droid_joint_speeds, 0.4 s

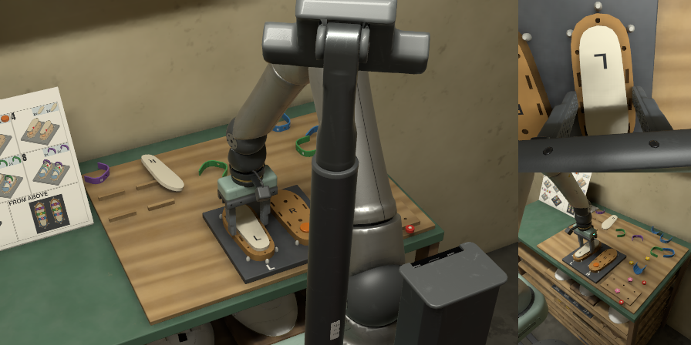R joints 8 26 14 123 -12 32 14, 458 25 57, 1 0 -100, -1 100 0, 61. Torso joints 542. Base. Camera -688 532 1141, 72 -33 -61, -42 -91 -1

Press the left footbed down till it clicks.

[0.01, 0.00, 0.00, 0.00, 0.01, -0.01, 0.00, 0.86, 0.000, 0.000, 0.000, 0.000]
